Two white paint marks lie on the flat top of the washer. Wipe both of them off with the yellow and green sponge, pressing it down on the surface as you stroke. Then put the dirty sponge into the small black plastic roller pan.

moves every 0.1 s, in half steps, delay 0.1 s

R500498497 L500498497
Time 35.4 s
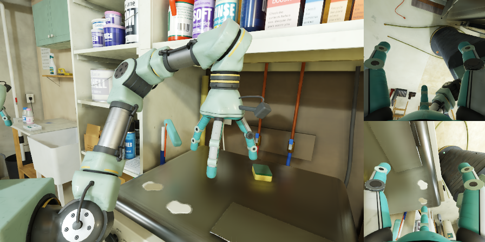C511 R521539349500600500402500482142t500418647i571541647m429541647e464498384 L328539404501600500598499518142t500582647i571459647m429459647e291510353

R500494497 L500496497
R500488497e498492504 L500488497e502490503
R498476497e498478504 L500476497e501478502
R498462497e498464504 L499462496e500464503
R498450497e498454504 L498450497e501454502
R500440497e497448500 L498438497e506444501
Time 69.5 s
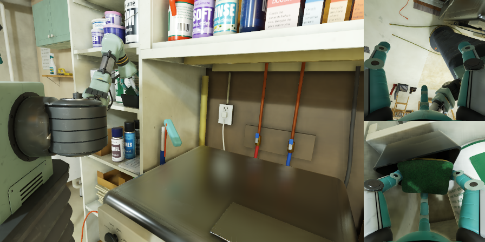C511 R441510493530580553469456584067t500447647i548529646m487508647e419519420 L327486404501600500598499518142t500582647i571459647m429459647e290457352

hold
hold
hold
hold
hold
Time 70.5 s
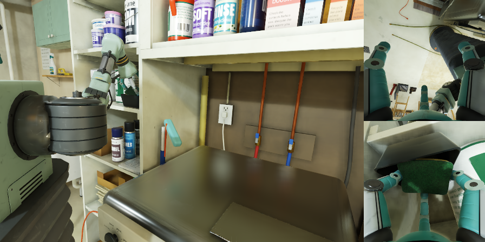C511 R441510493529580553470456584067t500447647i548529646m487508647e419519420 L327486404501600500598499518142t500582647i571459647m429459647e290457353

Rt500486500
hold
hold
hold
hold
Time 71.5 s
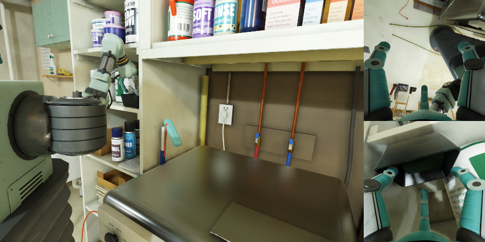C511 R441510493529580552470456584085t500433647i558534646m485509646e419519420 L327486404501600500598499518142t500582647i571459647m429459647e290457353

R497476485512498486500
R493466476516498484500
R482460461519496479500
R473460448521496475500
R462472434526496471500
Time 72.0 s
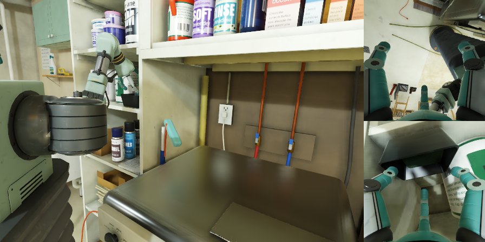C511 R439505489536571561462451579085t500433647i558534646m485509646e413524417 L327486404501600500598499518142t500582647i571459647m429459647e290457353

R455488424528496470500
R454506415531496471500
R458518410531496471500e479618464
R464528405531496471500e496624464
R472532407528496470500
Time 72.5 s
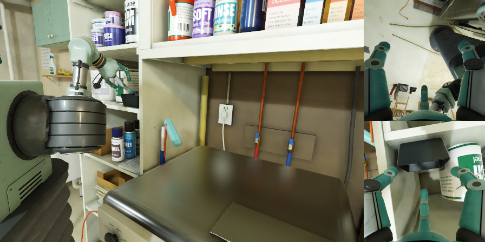C511 R430503473547546575449445566085t500433647i558534646m485509646e404546409 L327486404501600500598499518142t500582647i571459647m429459647e290457353

R481530418523496476500e510598466
R488522435516498481500e518572477
R495514459509498489500e523544491
hold
R503500493502500499500
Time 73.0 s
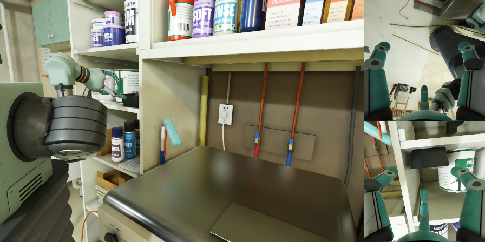C511 R426508459550528582439445557085t500433647i558534646m485509646e407560404 L327486404501600500598499518142t500582647i571459647m429459647e291457353

R503500498
hold
hold
hold
hold
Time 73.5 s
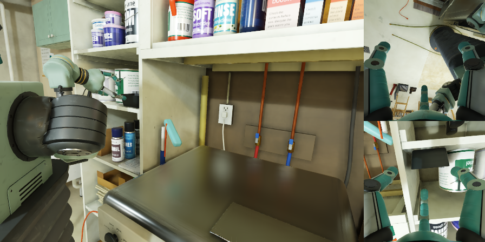C511 R426508459551528582439445557085t500433647i558534646m485509646e407560404 L327486404501600500598499518142t500582647i571459647m429459647e291457353

hold
R503498500
hold
hold
hold
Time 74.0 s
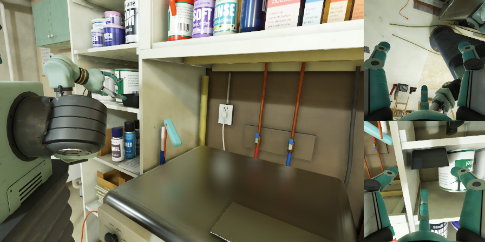C511 R426508459551528582439445557085t500433647i558534646m485509646e407560404 L327486404501600500598499518142t500582647i571459647m429459647e291457353

hold
hold
hold
hold
hold
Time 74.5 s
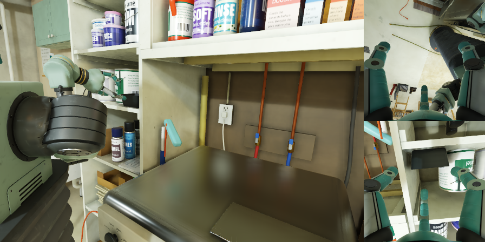C511 R426508459550528582439445557085t500433647i558534646m485509646e407560404 L327486404501600500598499518142t500582647i571459647m429459647e291457353

hold
hold
hold
hold
hold
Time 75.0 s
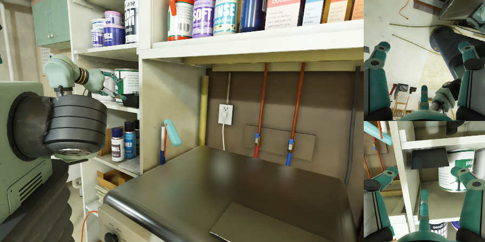C511 R426508459550528582439445557085t500433647i558534646m485509646e407560404 L327486404501600500598499518142t500582647i571459647m429459647e291457353

hold
hold
hold
hold
hold
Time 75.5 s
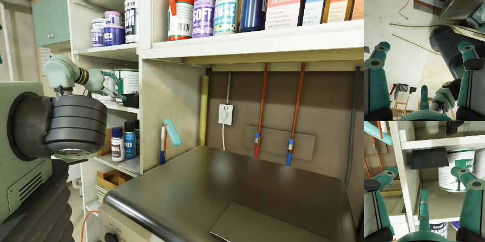C511 R426508459550528582439445557085t500433647i558534646m485509646e407560404 L327486404501600500598499518142t500582647i571459647m429459647e291457353

done
